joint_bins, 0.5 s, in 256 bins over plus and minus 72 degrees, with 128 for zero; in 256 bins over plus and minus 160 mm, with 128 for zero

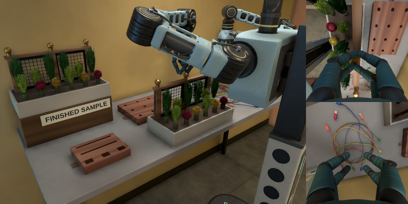R joints 107 82 -86 124 105 -106 -21, 360 -320 250, 0 1 -100, 42 91 0, 30, tips 19 -23 131, 19 23 131, -19 23 131, -19 -24 131. L joints 118 39 -96 122 -65 88 72, 343 82 249, 0 -2 -100, 99 -16 0, 0, tips 18 8 130, 19 -5 130, -19 -12 131, -19 0 126. Torso joints 669. Base. Camera -248 900 552, 63 -66 -41, -73 -69 0

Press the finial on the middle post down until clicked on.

128 129 128 129 128 128 128 68 128 128 128 128 128 128 128 128 128 128 128 128 130 129 131 127 131 130 127 0 128 130 129 128 124 129 128 125 129 128 134 129 128 128 128 128
